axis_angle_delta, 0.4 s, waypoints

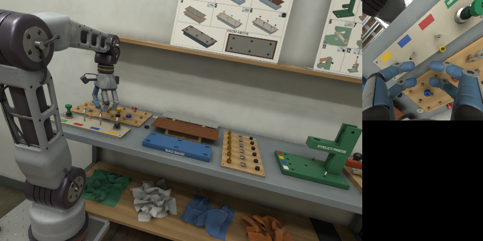R 579 12 57, 0 -1 -100, 59 81 -1, 26, tips 18 -21 131, 18 21 130, -18 20 130, -18 -20 131. Base. Camera -172 -417 379, 92 14 -36, 21 -97 15

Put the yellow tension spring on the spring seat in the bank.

position: 1.5 5.5 -2.6; rotation: 0.06 0.01 1.00 11.3; gripper: 2.6; thumb: 0.0 0.1 0.0; index: 0.0 0.0 0.0; middle: 0.0 0.0 0.0; ring: 0.0 0.0 0.0
base: 0.0 0.0 0.0
